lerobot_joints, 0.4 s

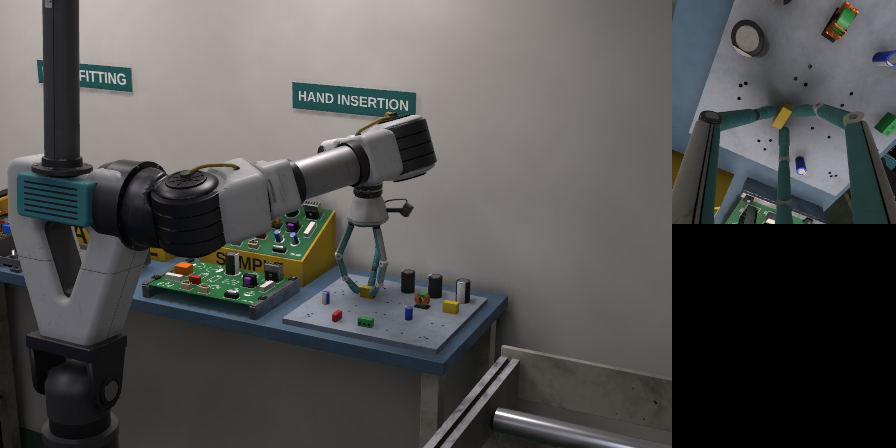R joints 107 34 -113 87 100 -74 -130, 680 -195 834, 0 0 -100, -100 0 0, 25, tips 0 -18 200, 17 10 199, -17 10 199. Torso joints 281. Base. Camera -1133 -1052 1604, 85 43 -30, 46 -89 0
{"j1.pos": 106.6, "j2.pos": 34.0, "j3.pos": -113.1, "j4.pos": 87.3, "j5.pos": 100.2, "j6.pos": -73.9, "j7.pos": -129.8, "grip.pos": 14, "thumb_x.pos": 0.0, "thumb_y.pos": -18.3, "thumb_z.pos": 199.7, "index_x.pos": 16.9, "index_y.pos": 9.8, "index_z.pos": 199.5, "middle_x.pos": -16.7, "middle_y.pos": 9.8, "middle_z.pos": 199.2, "t1.pos": 280.6, "forward.pos": 0.0, "left.pos": 0.0, "turn_left.pos": 0.0}

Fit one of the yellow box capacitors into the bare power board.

{"j1.pos": 106.6, "j2.pos": 34.0, "j3.pos": -113.1, "j4.pos": 87.4, "j5.pos": 100.2, "j6.pos": -73.8, "j7.pos": -129.8, "grip.pos": 2, "thumb_x.pos": 0.0, "thumb_y.pos": -12.4, "thumb_z.pos": 199.0, "index_x.pos": 10.2, "index_y.pos": 5.7, "index_z.pos": 198.6, "middle_x.pos": -10.6, "middle_y.pos": 6.3, "middle_z.pos": 198.3, "t1.pos": 280.6, "forward.pos": 0.0, "left.pos": 0.0, "turn_left.pos": 0.0}
